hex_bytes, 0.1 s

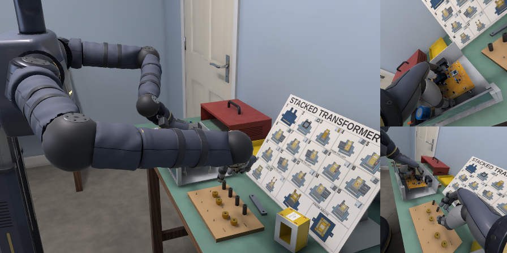R 83 445 788, -22 91 36, 50 -21 84, 23, tips 15 28 124, 24 66 125, 6 66 125, -10 40 66, -21 39 60. L -12 508 1051, 12 99 7, -94 13 -32, 76, tips 15 -1 124, 24 -92 125, 6 -92 125, -10 -42 56, -22 -42 51. Base. Camera 1397, -1 37 93, 100 2 0

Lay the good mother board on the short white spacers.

800800800800800800C1080080080080080080080080080080080080080080080080080B84B8008008005E8800800800800800800800800800800800800800800800800800800
